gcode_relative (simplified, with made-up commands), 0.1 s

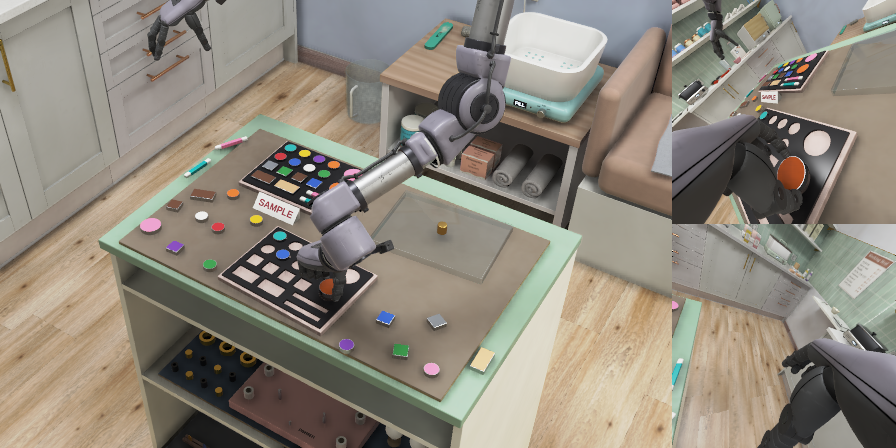R 544 -327 210, 0 0 -100, 100 0 0, 96, tips 15 -12 123, 26 105 124, 5 106 125, -16 106 122, -40 102 103. L 390 350 46, 0 0 -100, -18 98 0, 25, tips 15 -19 125, 23 -73 126, 5 -44 64, -12 -42 57, -28 -39 52. Base. Camera 725 1492 1222, -22 -73 -65, -96 29 0

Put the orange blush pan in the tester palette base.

T2 G91 G1 X-0.1 Y0.4 Z-1.6 A0.0 B0.0 C0.0 S9.7
